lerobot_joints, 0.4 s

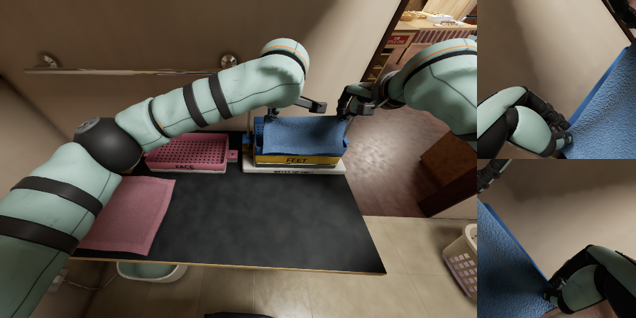R joints 71 67 -28 110 83 -95 69, 624 -237 202, 20 0 -98, 97 16 20, 1, tips 13 33 103, 15 48 104, 4 47 106. L joints 101 25 -55 87 74 -112 102, 625 -63 203, 21 1 -98, -97 12 -21, 1, tips 14 -29 104, 19 -43 106, 4 -42 104. Torso joints 129. Base. Head 3 32. Camera 233 3 469, 66 5 -75, 5 -100 -2
{"right_j1.pos": 71.0, "right_j2.pos": 66.7, "right_j3.pos": -28.3, "right_j4.pos": 109.7, "right_j5.pos": 83.3, "right_j6.pos": -94.7, "right_j7.pos": 69.1, "right_grip.pos": 2, "right_thumb_x.pos": 12.6, "right_thumb_y.pos": 33.3, "right_thumb_z.pos": 103.0, "right_index_x.pos": 14.6, "right_index_y.pos": 47.9, "right_index_z.pos": 104.4, "right_middle_x.pos": 3.8, "right_middle_y.pos": 46.6, "right_middle_z.pos": 105.9, "left_j1.pos": 101.3, "left_j2.pos": 24.9, "left_j3.pos": -54.9, "left_j4.pos": 86.8, "left_j5.pos": 74.5, "left_j6.pos": -111.8, "left_j7.pos": 102.0, "left_grip.pos": 1, "left_thumb_x.pos": 13.6, "left_thumb_y.pos": -29.3, "left_thumb_z.pos": 103.8, "left_index_x.pos": 18.7, "left_index_y.pos": -43.1, "left_index_z.pos": 105.7, "left_middle_x.pos": 3.8, "left_middle_y.pos": -41.8, "left_middle_z.pos": 103.9, "t1.pos": 128.7, "forward.pos": 0.0, "left.pos": 0.0, "turn_left.pos": 0.0, "pan.pos": 3.1, "tilt.pos": 32.0}

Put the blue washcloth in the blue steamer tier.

{"right_j1.pos": 68.1, "right_j2.pos": 62.5, "right_j3.pos": -29.0, "right_j4.pos": 105.4, "right_j5.pos": 74.0, "right_j6.pos": -88.1, "right_j7.pos": 64.0, "right_grip.pos": 0, "right_thumb_x.pos": 15.7, "right_thumb_y.pos": 55.7, "right_thumb_z.pos": 92.1, "right_index_x.pos": 16.5, "right_index_y.pos": 32.9, "right_index_z.pos": 98.0, "right_middle_x.pos": 4.1, "right_middle_y.pos": 36.2, "right_middle_z.pos": 100.5, "left_j1.pos": 98.6, "left_j2.pos": 23.7, "left_j3.pos": -56.8, "left_j4.pos": 82.2, "left_j5.pos": 65.3, "left_j6.pos": -102.8, "left_j7.pos": 96.6, "left_grip.pos": 0, "left_thumb_x.pos": 15.6, "left_thumb_y.pos": -54.9, "left_thumb_z.pos": 91.9, "left_index_x.pos": 15.3, "left_index_y.pos": -23.8, "left_index_z.pos": 95.8, "left_middle_x.pos": 4.3, "left_middle_y.pos": -36.6, "left_middle_z.pos": 100.4, "t1.pos": 128.7, "forward.pos": 0.0, "left.pos": -0.1, "turn_left.pos": 0.0, "pan.pos": 3.1, "tilt.pos": 31.9}
